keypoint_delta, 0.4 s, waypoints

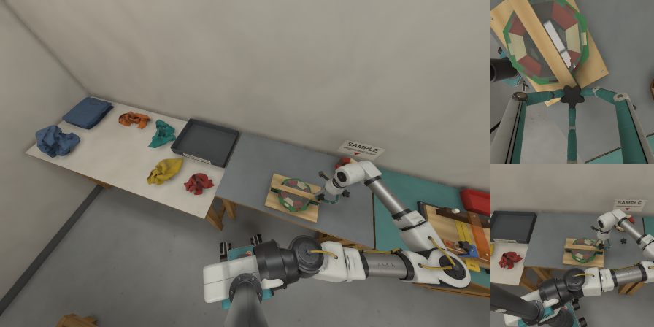R 417 909 305, 0 100 0, 98 0 20, 31, tips 0 -21 198, 19 11 198, -20 11 198. Base. Camera 1043, 0 87 50, 100 1 0

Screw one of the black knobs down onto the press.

R495500499526501537475501463t500518495i472490489m527486488 B500500500
